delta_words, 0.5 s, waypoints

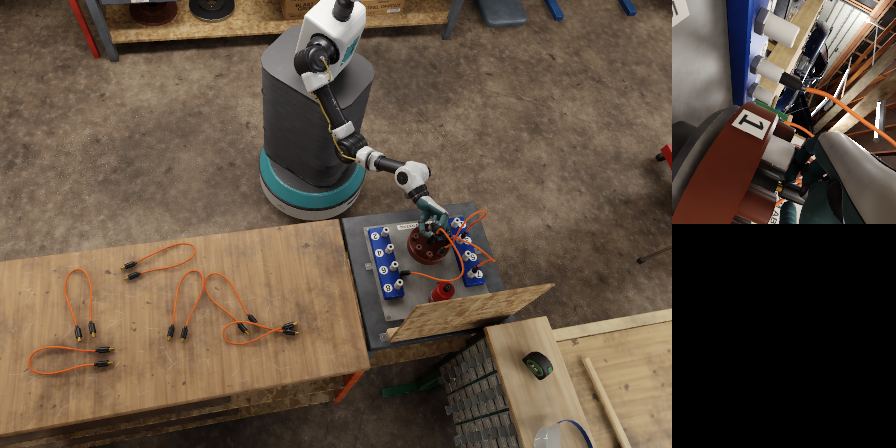R 448 1402 665, -14 23 -96, 99 -5 -15, 9, tips 10 32 105, 17 67 108, 7 45 64, -10 42 57, -22 41 51. Base. Camera 2387, 9 89 45, 100 -10 0

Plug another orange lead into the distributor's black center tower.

R left 1 up 14 tipnear 3 tipleft 3 open 3t506495502i500500500m499499509r500498506l501497508 B500500500
